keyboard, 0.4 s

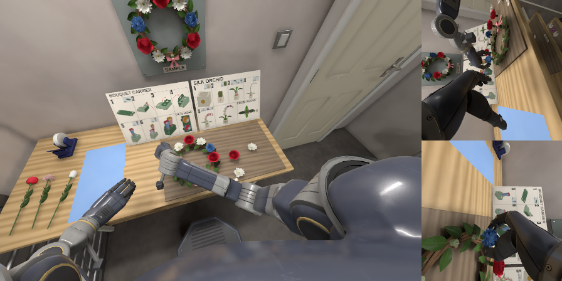R -198 618 344, 22 85 48, -91 0 42, 40, tips 15 19 124, 24 74 125, 6 73 125, -10 41 59, -21 41 53. L -356 574 135, -40 73 56, -75 9 -66, 96, tips 15 12 123, 21 -106 124, 4 -106 125, -13 -107 122, -28 -104 102. Base. Head -15 55. Camera 709, 0 82 57, 100 0 0

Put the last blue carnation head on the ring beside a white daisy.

R> d1 w2 x15
